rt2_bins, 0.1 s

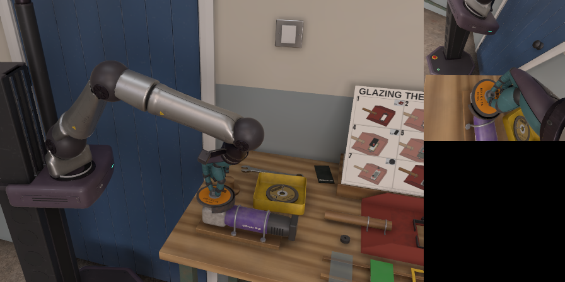R 518 -154 120, 0 -1 -100, -62 78 -1, 5, tips 15 32 124, 16 60 125, 6 43 74, -10 40 65, -22 39 59. Base. Camera 577 -1032 735, -6 88 -47, 100 6 -2

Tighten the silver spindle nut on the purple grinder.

0 128 127 129 128 129 86 255 128 128 128 128 128 128 128 128 128 128 128 128 128 129 128 128 128 128
